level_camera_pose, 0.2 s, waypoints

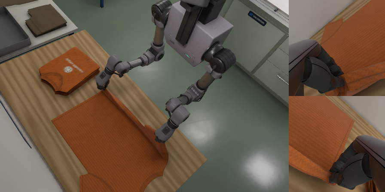R -69 1297 863, 5 100 5, -75 7 -66, 1, tips 14 36 125, 21 50 126, 5 53 126, -11 47 122, -28 48 109. L 277 1195 493, 5 100 4, 75 -7 65, 0, tips 14 -37 125, 21 -50 126, 5 -49 126, -11 -47 122, -28 -48 109. Base. Camera 1362, 14 84 53, 99 -16 0
R483824466505600505425507434001t500500500i500500500m500500500r500500500l500500500 L569799373505600504575493565000t500500500i500500500m500500500r500500500l500500500 B500500500

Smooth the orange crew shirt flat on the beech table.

R481824465506600505425508434000t507546474i498475487m500485492r500501500 L564798369506600504575493565000t508456475i498525487m500512493r500499500
